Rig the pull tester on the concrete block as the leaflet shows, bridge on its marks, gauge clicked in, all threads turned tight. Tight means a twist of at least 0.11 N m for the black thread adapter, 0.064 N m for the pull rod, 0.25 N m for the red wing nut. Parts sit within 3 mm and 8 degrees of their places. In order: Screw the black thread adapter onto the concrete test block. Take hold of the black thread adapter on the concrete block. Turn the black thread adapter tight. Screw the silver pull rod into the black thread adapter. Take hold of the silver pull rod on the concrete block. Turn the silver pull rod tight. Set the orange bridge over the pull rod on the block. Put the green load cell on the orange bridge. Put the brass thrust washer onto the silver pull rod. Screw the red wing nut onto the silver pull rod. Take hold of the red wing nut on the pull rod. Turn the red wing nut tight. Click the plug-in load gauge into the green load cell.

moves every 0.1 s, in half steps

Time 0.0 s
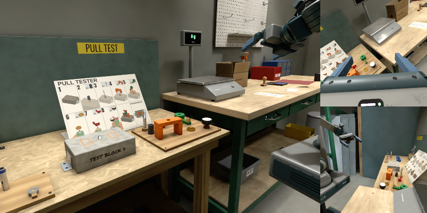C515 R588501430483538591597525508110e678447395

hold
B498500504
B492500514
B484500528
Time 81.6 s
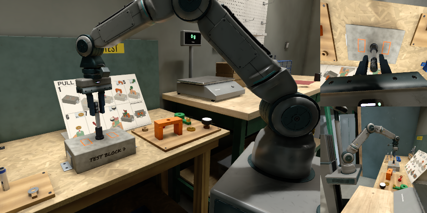C515 R443551420500600500432500427028e522467391

R500500500501382498500
R500498500501382498500
R500500500501382498500
R500500500501382498500
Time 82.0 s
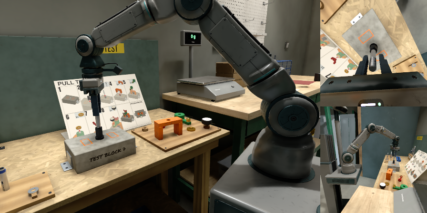C515 R443551420500600501520501402028e524467397

R500500500501382498500
R500500500499382497500
R500500500499382497500
R500500500501382498500e505502519
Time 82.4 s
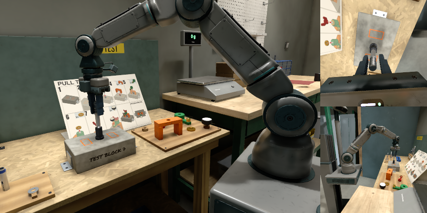C515 R442551420500600500580500440028e525467402

R502500501501382498500
R501500498501382498500
R501502503501382498500
R500500500500382500500
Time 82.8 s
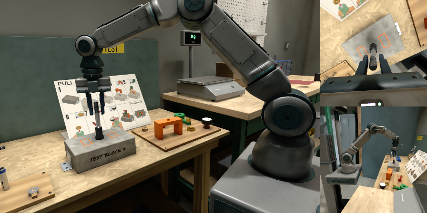C515 R443551420500600501598500520028e527468407

R500500500499382497500
R500500500501382498500
R500500500501382498500
R501500498500404500500
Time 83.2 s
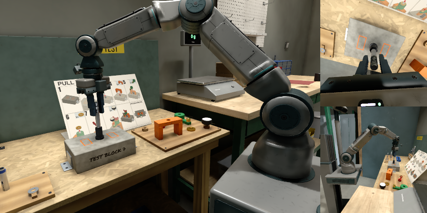C515 R443551420500600501542499591028e528470413

R500500500500448500500
R500500500500484500500
hold
hold
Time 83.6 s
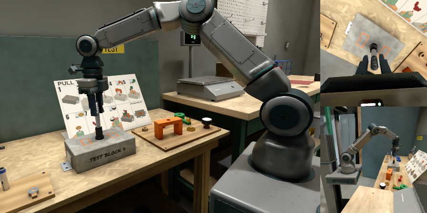C515 R443551420500600500529500596028e528470414

R500500500500500500472
hold
hold
hold
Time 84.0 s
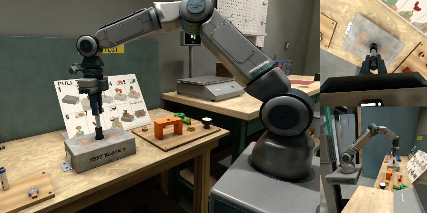C515 R443551420500600500529500596015e528470415

R500500500500522500500
R500500500500566500500
R500500500500602500500
R500500500500616500500
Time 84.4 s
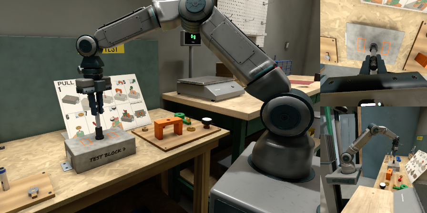C515 R443551420500600500572500570015e528469412

R500500500500616500500
R500500500499618502500
R502500501499618502500
R502500501499618502500
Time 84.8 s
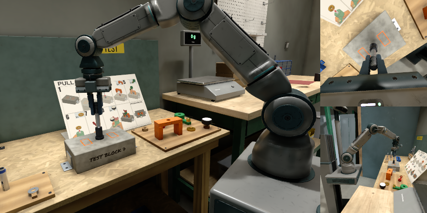C515 R442552420500600500600500504015e526468406

R502500501499618502500
R502500501501618503500
R503500499501618503500
R504500500501618503500
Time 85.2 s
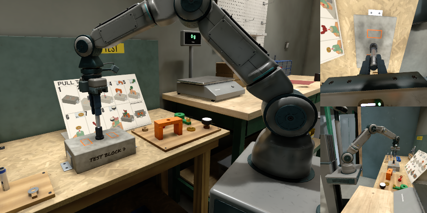C515 R442552420501600500570499429015e524468401

R504500500501618503500
R504500500501618503500
R504500500502618504500e498494466
R506498499502620504500
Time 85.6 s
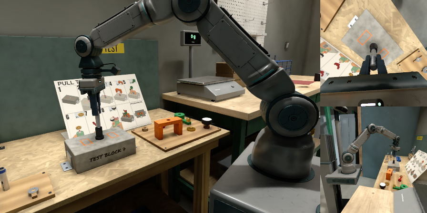C515 R442552421501600499494499400015e523468396

R506498499502620504500
R506498499501618503500
R506500499502618501500
R504500498502618501500
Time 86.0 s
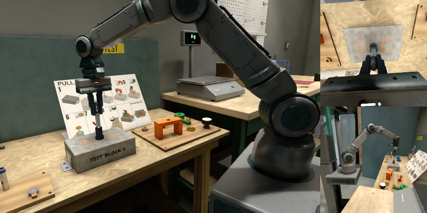C515 R442552421500600499421500438015e521468391

R504500498502618501500
R504500498502618501500
R504500498501618503500
R502500497501618503500
